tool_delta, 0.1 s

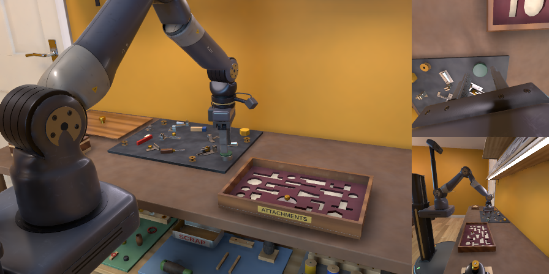R 33 461 1055, 0 100 0, -21 0 -98, 48. Base. Camera 515, -2 38 92, 100 6 0

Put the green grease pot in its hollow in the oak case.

R501500511 B500500500
